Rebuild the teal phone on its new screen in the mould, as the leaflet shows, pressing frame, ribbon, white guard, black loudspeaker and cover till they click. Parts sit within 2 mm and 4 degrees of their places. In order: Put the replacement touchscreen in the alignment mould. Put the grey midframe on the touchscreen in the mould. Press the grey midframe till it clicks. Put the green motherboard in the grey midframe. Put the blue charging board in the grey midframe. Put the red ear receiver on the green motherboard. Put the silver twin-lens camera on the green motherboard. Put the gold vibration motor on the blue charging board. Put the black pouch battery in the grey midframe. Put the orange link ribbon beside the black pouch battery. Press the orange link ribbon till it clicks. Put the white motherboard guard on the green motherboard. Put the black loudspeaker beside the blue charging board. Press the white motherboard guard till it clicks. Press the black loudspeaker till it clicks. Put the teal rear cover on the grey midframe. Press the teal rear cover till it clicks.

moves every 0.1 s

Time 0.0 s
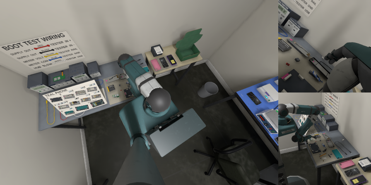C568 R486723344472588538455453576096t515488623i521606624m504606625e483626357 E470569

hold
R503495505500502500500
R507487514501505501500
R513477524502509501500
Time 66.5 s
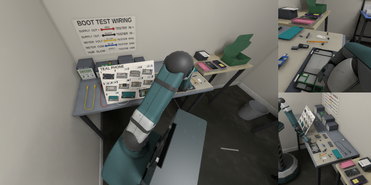C550 R600655405490580559599501516000t523546582i517550625m506544575e539547325 E441550

R493499501493487487500i500497499
R490499501489481482500i500499500
R488499500486478478500i500501500
R487499500486477476500
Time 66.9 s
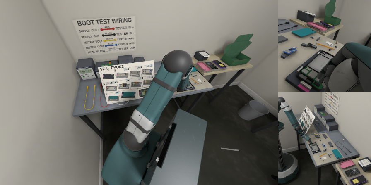C550 R596655404498590544589481541000t521544581i517547624m506544574e538546325 E441550

R486501501487479477500
R487503501489482480500
R492506501492487485500i500502501
R497510501496494493500
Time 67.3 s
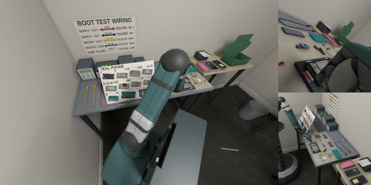C550 R592657404516594531567466567000t521544581i518546624m506544574e536545326 E441550

R500510501
R502505501
R503501501
R503501501i499501500
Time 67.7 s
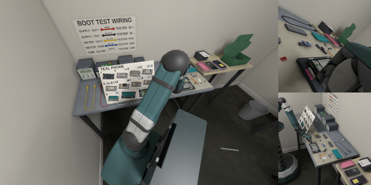C550 R593659404517594531565466568000t521544581i518547624m506544574e537547328 E441550

R503501501500500500500
R503500501
hold
R501500500
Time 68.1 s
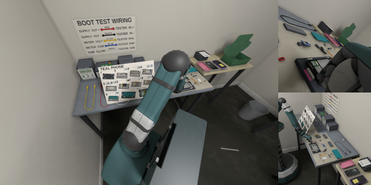C550 R594659405517594530565466568000t521544581i518546624m506544574e538547328 E441550

R501500500500500500500
hold
hold
R500493500i499503501
R500487500i499504501
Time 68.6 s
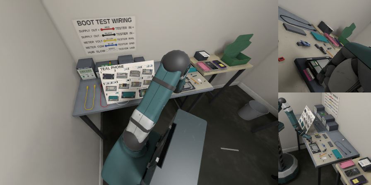C550 R594658405517594530566466568000t521544581i517546624m506544574e537547327 E441550

R500484499i500502501
R500486499
R500491500
hold
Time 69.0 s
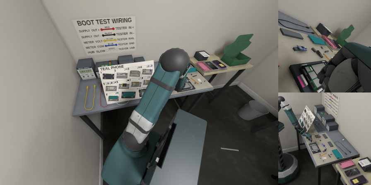C550 R594653404517594530566466567000t521544581i517548625m506544574e535544325 E441550

hold
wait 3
R499500501
hold
R500500500
